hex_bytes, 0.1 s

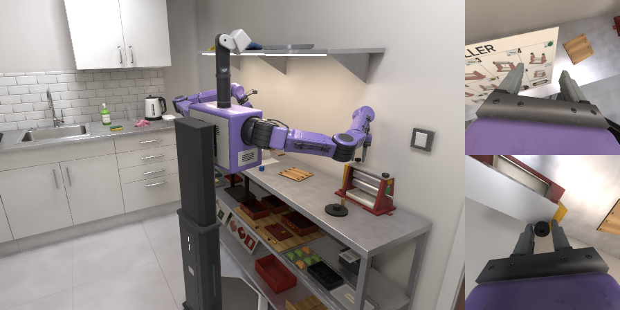R 595 502 1342, 0 100 0, -91 0 42, 36. L 138 397 1799, 57 82 3, 5 0 -100, 72. Base. Camera 691, -1 33 94, 100 2 0

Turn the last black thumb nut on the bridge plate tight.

8207DB8027FE7FE78BA658008008008008008003B2800800800
